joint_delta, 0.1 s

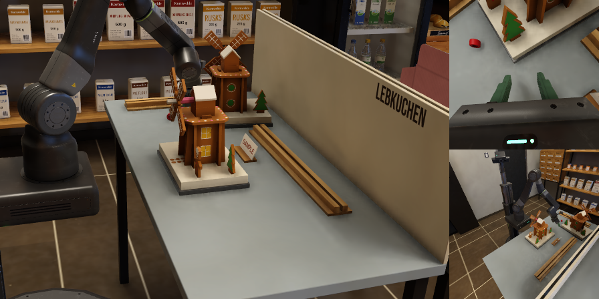R joints -22 37 96 38 28 -65, 533 204 79, 27 42 -87, 83 -55 0, 48. Torso joints 426. Base. Camera -9 -1570 775, 31 86 -40, 95 -32 4

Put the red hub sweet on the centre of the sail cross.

R499499501499499502500 B495509499
